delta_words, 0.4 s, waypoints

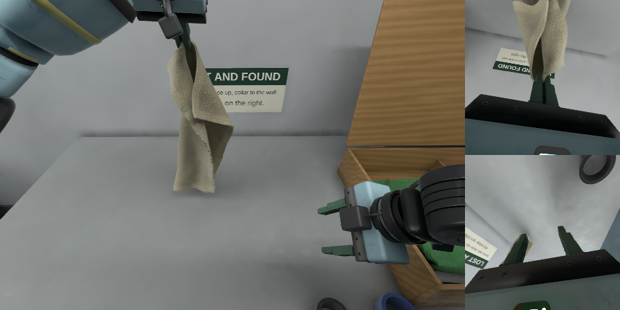R 181 371 220, -34 86 38, -8 37 -92, 61. L -98 101 473, -1 77 64, -100 -4 2, 3. Base. Head 0 40. Camera 604, 0 64 77, 100 0 0

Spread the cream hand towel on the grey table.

L right 1 up 1 away 9 ccw 6 tipright 5 open 2 B500500500 E500501
